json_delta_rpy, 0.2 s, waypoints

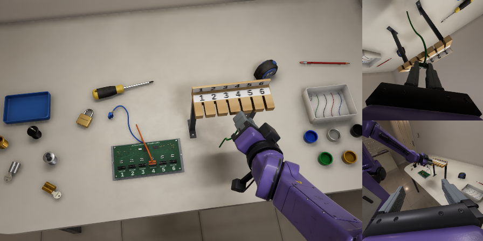R 425 13 433, -12 94 -31, 99 11 -4, 94. L 450 463 277, 63 52 -58, -14 81 57, 21. Camera 107 440 989, 35 19 -92, 52 -86 2

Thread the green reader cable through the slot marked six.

{"right": {"position": {"x": 0.2, "y": 0.3, "z": -0.1}}, "left": {"position": {"x": 23.7, "y": -16.5, "z": 6.5}, "rotation": {"roll": -8.7, "pitch": -15.2, "yaw": 10.2}, "grip": 0.00}}
